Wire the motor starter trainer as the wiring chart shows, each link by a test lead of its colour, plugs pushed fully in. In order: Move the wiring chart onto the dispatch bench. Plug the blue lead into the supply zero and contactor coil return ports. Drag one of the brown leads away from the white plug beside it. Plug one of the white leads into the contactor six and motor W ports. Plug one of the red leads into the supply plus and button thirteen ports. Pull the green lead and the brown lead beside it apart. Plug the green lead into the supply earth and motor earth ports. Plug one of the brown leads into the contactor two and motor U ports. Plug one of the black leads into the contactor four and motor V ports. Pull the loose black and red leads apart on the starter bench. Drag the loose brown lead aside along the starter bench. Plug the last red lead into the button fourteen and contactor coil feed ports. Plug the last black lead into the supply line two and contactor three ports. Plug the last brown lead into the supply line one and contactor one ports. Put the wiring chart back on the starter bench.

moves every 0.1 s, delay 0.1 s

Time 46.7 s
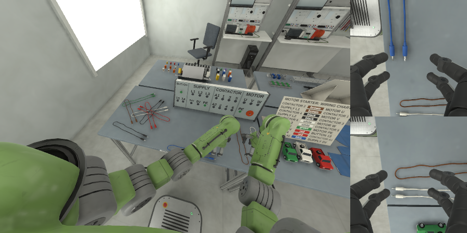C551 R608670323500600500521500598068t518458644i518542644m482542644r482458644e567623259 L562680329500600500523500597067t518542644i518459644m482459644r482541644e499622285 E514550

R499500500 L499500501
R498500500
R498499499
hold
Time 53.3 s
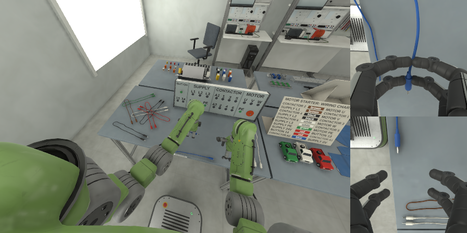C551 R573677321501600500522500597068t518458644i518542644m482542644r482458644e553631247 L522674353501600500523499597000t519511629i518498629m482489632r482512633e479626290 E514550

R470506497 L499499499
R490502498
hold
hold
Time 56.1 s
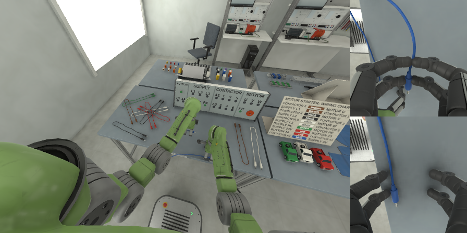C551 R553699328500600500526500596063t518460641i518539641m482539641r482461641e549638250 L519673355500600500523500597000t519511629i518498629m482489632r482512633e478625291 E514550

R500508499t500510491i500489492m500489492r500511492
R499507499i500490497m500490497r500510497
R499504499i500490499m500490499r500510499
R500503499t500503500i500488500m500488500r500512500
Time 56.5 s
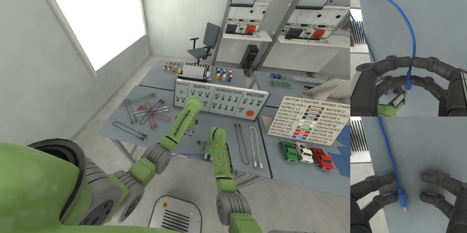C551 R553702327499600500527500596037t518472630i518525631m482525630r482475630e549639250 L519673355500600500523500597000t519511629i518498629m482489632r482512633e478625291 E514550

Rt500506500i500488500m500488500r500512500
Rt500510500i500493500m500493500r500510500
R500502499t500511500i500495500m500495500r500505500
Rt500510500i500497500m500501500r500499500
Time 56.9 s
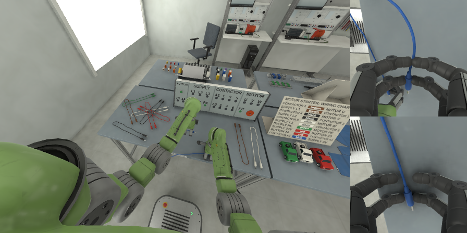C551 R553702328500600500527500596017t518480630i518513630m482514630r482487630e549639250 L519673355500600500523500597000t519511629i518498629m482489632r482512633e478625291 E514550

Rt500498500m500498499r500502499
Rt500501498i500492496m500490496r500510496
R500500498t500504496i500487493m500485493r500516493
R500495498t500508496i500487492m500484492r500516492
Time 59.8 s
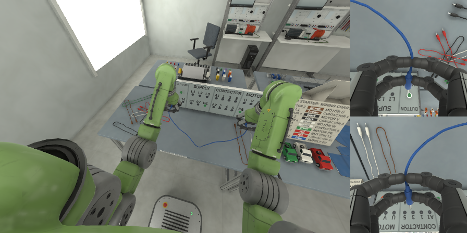C551 R587627334505598518403500525000t518489630i518503630m482511632r482489633e560605260 L491627363505598518403500525000t518510628i518499629m482490632r482512633e466604289 E514550

hold
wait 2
B501500500
B503499500
B504499500
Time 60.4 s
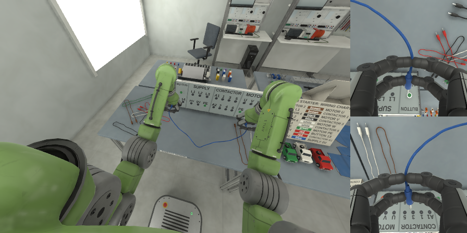C551 R587627334505598518403500525000t519489630i518503630m482511632r482489633e560605260 L491627363505598518403500525000t518510628i518499629m482490632r482512633e466604289 E514550

B505499500
B507499500
B508498500
B509498500
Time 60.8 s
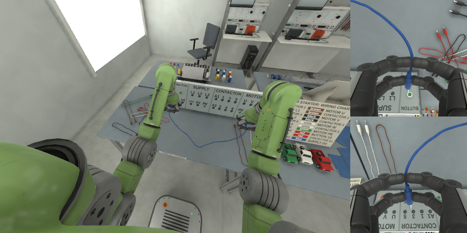C551 R587627334505598518403500525000t519489629i518503630m482511632r482489633e560605260 L491627364505598518403500525000t518510628i518499629m482490632r482512633e466604289 E514550

B509498500
B510497500
B510497500
B511497500
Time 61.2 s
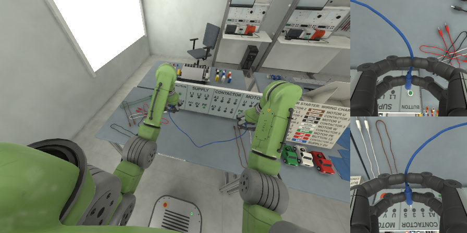C551 R587627334505598518403500525000t519489629i518504630m482511632r482489633e560605260 L491627363505598518403500525000t518510628i518499629m482490632r482512633e466604289 E514550

B510498500
B510498500
B510498500
B509498500
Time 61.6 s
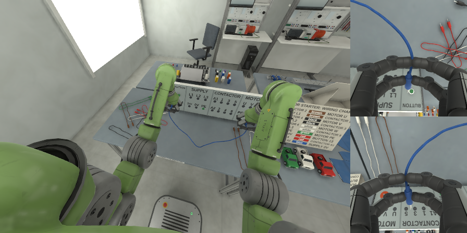C551 R587627334505598518403500525000t519489629i518504630m482511632r482489633e560605260 L491627363505598518403500525000t518510628i518499629m482490632r482512633e465604289 E514550

B507498500
B506498500
B505499500
B504499500
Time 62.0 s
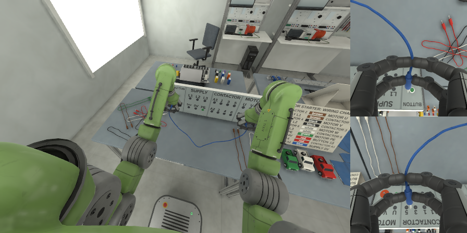C551 R587627334505598518403500525000t519489629i518504630m482511632r482489633e560605260 L491627363505598518403500525000t518510628i518499629m482490632r482512633e466604289 E514550

B503500500
hold
hold
B502499500
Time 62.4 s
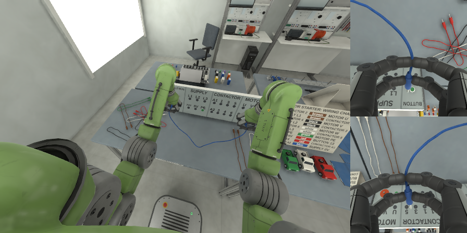C551 R587627334505598518403500525000t519489629i518504631m482511632r482489633e560605260 L491627363505598518403500525000t518510628i518499629m482490632r482512633e466604289 E514550

B503499500
B505499500
L501500500 B506499500
B507498500
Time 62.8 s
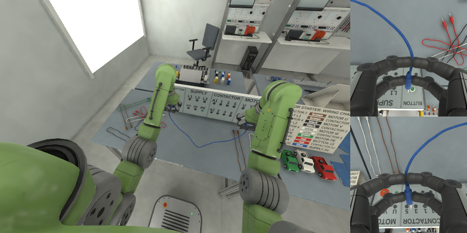C551 R587627334505598518403500525000t519489629i518504631m482511632r482489633e560605260 L491627364505598518403500525000t518510628i518499629m482490632r482512633e466604290 E514550

B508498500
B509498500
B509498500
B510497500
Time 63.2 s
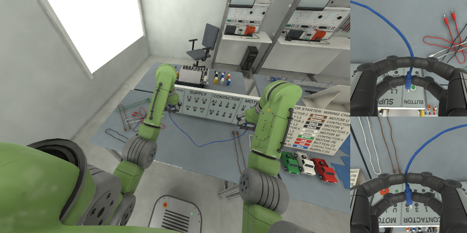C551 R587627334505598518403500525000t519489629i518504631m482511632r482489633e560605260 L492627363505598518403500525000t519510628i518499629m482490632r482512633e466604289 E514550

B510497500
B511498500
B511498500
B511498500
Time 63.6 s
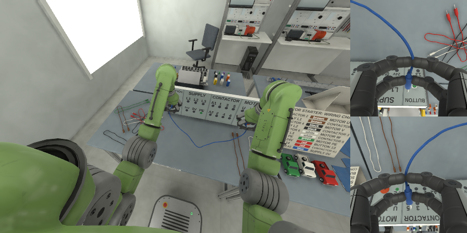C551 R587627334505598518403500525000t519489629i518504631m482511632r482489633e560605260 L491627364505598518403500525000t519510628i518499629m482490632r482512633e465604289 E514550

B510497500
B509498500
B509498500
B508498500
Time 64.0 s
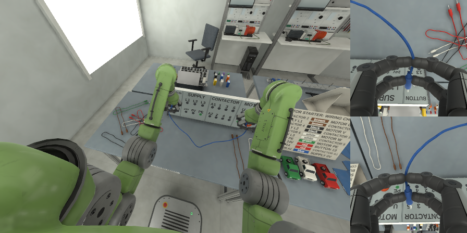C551 R587627334505598518403500525000t519489629i518504631m482511632r482489633e560605259 L491627363505598518403500525000t519510628i518499629m482490632r482512633e466604289 E514550

B507498500
B506499500
B505499500
B504499500
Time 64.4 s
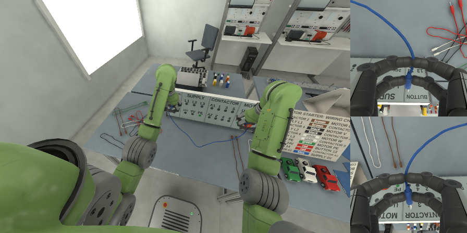C551 R587627334505598518403500525000t519489629i518504631m482511632r482489633e560605260 L491627363505598518403500525000t519510628i518499629m482490632r482512633e465604289 E514550

hold
hold
B501500500
hold
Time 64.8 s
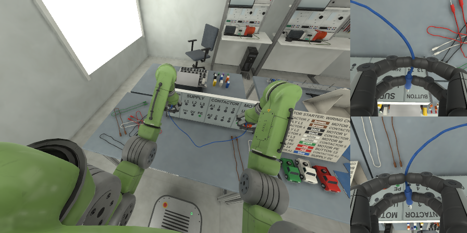C551 R587627334505598518403500525000t519489629i518504631m482511632r482489633e560605260 L491627363505598518403500525000t518510628i518499629m482490632r482512633e466604289 E514550

B503499500
B505498500
B506498500
Le499496497 B507499500
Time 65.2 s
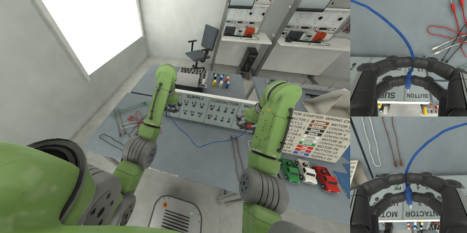C551 R588627335505598518403500525000t519489629i518504631m482511632r482489633e561605261 L492627364505598518403500525000t518510628i518499629m482490632r482512633e466604290 E514550

B508499500
B509498500
B509497500
B510497500
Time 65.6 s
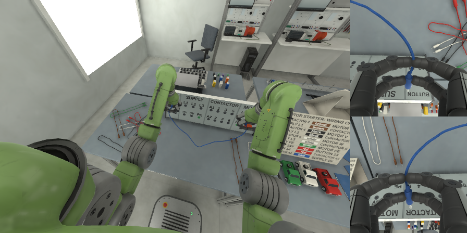C551 R587627334505598518403500525000t519489629i518504631m482511632r482489633e560605260 L492627363505598518403500525000t518510628i518499629m482490632r482512633e466604289 E514550

B510498500
B511498500
B511498500
B510497500
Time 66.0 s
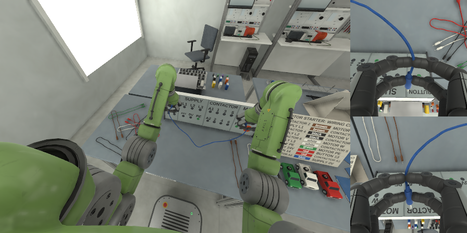C551 R587627334505598518403500525000t519489629i518504631m482511632r482489633e560605260 L491627364505598518403500525000t518510628i518499629m482490632r482512633e465604289 E514550

B510497500
B510498500
B509498500
B508498500
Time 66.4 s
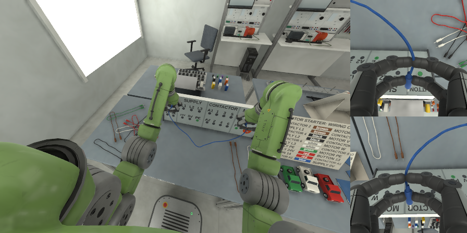C551 R587627334505598518403500525000t519489629i518504631m482511632r482489633e560605260 L491627363505598518403500525000t518510628i518499629m482490632r482512633e465604289 E514550

B507498500
B506499500
B504499500
B503499500
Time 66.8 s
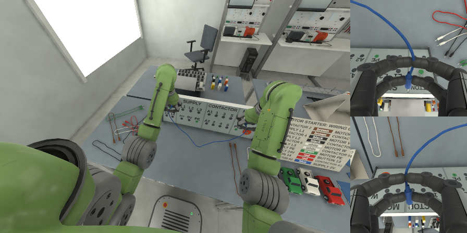C551 R587627334505598518403500525000t519489629i518504631m482511632r482489633e560605260 L491627363505598518403500525000t518510628i518499629m482490632r482512633e465604288 E514550

B502500500
hold
B501500500
B503499500
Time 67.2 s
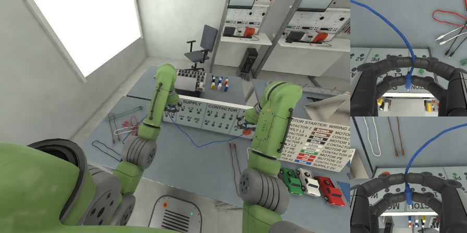C551 R587627334505598518403500525000t519489629i518504631m482511632r482489633e560605260 L491627363505598518403500525000t518510628i518499629m482490632r482512633e466604289 E514550

B505498500
B507498500
B508498500
B509498500
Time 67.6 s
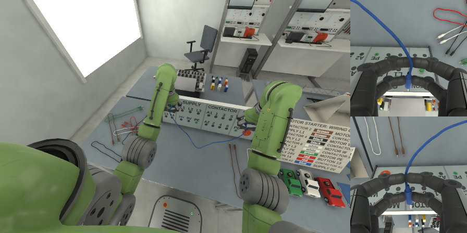C551 R587627334505598518403500525000t519489629i518504631m482511632r482489633e560605260 L492627364505598518403500525000t518510628i518499629m482489632r482512633e466604289 E514550

B510498500
B510498500
B510498500
B509498500
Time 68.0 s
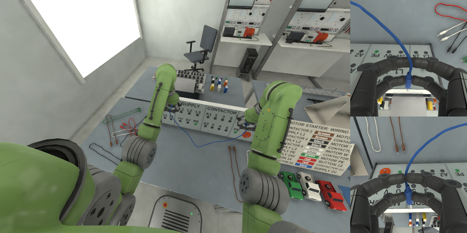C551 R587627334505598518403500525000t519489629i518504631m482511632r482489633e560605260 L491627363505598518403500525000t518510628i518499629m482489632r482512633e465604288 E514550

B508498500
B507498500
Lm500521488 B505499500
B504499500
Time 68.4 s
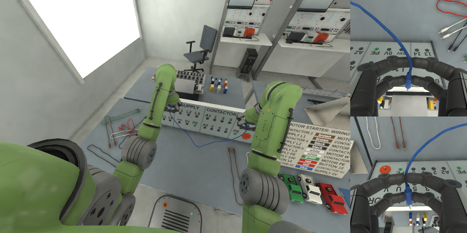C551 R587627334505598518403500525000t519489629i518504630m482511632r482489633e560605260 L491627363505598518403500525000t518510628i518499629m482489632r482511633e465604288 E514550

hold
hold
hold
hold
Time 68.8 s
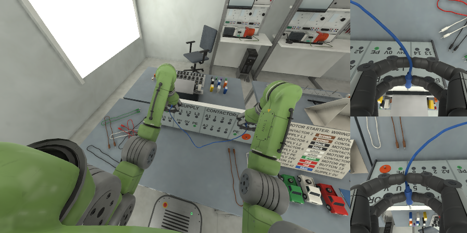C551 R587627334505598518403500525000t519489630i518504630m482511632r482489633e560605260 L491627363505598518403500525000t518510628i518499629m482490632r482512633e466604289 E514550

R483514503494500502500 L510522492495500501500
R467529508487500503500 L520546486490500503500
R459537511484499504500 L525558483487500504500
R460536512484499504500 L526557484487500503500
